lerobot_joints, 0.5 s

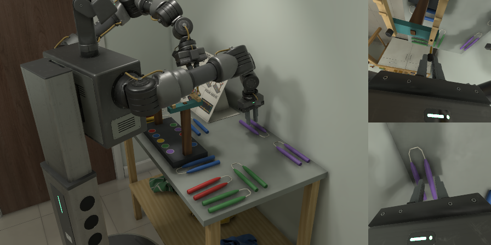R joints 97 14 -125 61 -60 15 68, 676 -234 63, 12 -3 -99, -95 29 -12, 28. L joints 119 -5 -91 96 -47 26 102, 377 -191 340, -15 -50 -85, 96 -29 0, 13. Torso joints 720. Base. Camera -570 -1146 904, 59 65 -48, 72 -69 -4
{"right_j1.pos": 96.6, "right_j2.pos": 13.8, "right_j3.pos": -125.5, "right_j4.pos": 60.9, "right_j5.pos": -59.6, "right_j6.pos": 15.2, "right_j7.pos": 68.2, "right_grip.pos": 25, "left_j1.pos": 119.1, "left_j2.pos": -4.9, "left_j3.pos": -91.5, "left_j4.pos": 96.3, "left_j5.pos": -47.2, "left_j6.pos": 25.9, "left_j7.pos": 102.4, "left_grip.pos": 11, "t1.pos": 720.0, "forward.pos": 0.0, "left.pos": 0.0, "turn_left.pos": 0.0}

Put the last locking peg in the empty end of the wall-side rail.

{"right_j1.pos": 96.6, "right_j2.pos": 13.8, "right_j3.pos": -125.5, "right_j4.pos": 60.7, "right_j5.pos": -59.6, "right_j6.pos": 15.2, "right_j7.pos": 68.2, "right_grip.pos": 25, "left_j1.pos": 118.3, "left_j2.pos": -5.1, "left_j3.pos": -93.1, "left_j4.pos": 97.1, "left_j5.pos": -45.9, "left_j6.pos": 24.6, "left_j7.pos": 102.3, "left_grip.pos": 0, "t1.pos": 720.6, "forward.pos": 0.0, "left.pos": 0.0, "turn_left.pos": 0.0}
